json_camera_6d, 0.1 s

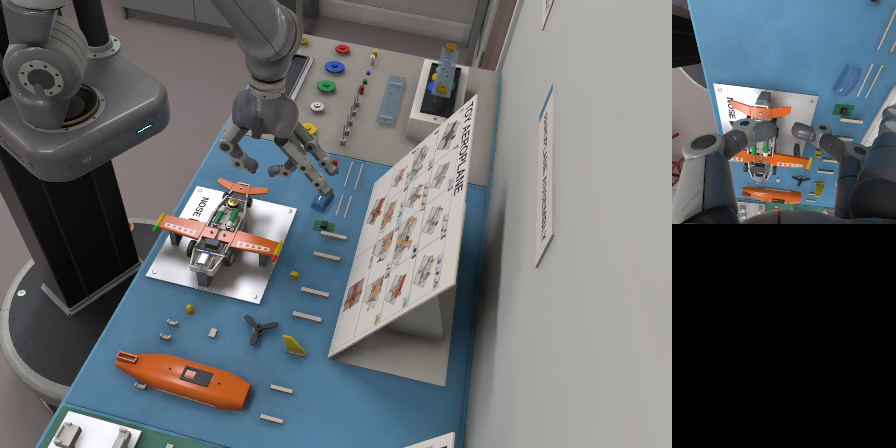R -135 -97 1129, -12 71 69, 98 20 -4, 18, tips 0 -22 158, 30 124 157, 0 20 161, -30 124 157. Base. Camera 887, 7 -66 -75
{"arm": {"position": [-0.135, -0.097, 1.129], "rotation": [0.167, -0.674, 0.720, 0.979, 0.202, -0.039], "gripper": 0.018, "thumb": [0.000, -0.022, 0.158], "index": [0.030, 0.124, 0.157], "middle": [0.000, 0.020, 0.161], "ring": [-0.030, 0.124, 0.157]}, "base": [0.000, 0.000, 0.000]}

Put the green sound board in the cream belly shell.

{"arm": {"position": [-0.120, -0.094, 1.130], "rotation": [0.529, -0.527, 0.665, 0.839, 0.443, -0.315], "gripper": 0.018, "thumb": [0.000, -0.022, 0.158], "index": [0.030, 0.124, 0.158], "middle": [0.000, 0.020, 0.161], "ring": [-0.030, 0.124, 0.158]}, "base": [0.000, 0.000, 0.000]}
